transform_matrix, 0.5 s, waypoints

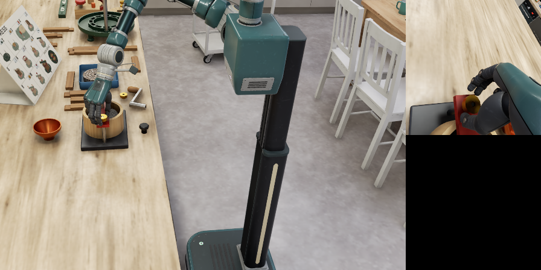R 535 -26 1038, -2 1 -100, 52 86 0, 39, tips 15 20 124, 23 74 126, 6 74 125, -10 40 66, -22 39 60. Base. Camera 441 1370 1959, -15 -80 -58, -99 15 6
matrix: -0.855 0.518 -0.022 0.535 0.518 0.855 0.011 -0.026 0.025 -0.002 -1.000 1.038; gripper: 0.039; thumb: 0.015 0.020 0.124; index: 0.023 0.074 0.126; middle: 0.006 0.074 0.125; ring: -0.010 0.040 0.066; little: -0.022 0.039 0.060
base: 0.000 0.000 0.000

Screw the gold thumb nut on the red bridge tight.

matrix: -0.987 -0.157 -0.037 0.535 -0.158 0.987 0.011 -0.028 0.035 0.017 -0.999 1.040; index: 0.023 0.073 0.126; ring: -0.010 0.041 0.066; little: -0.021 0.039 0.060
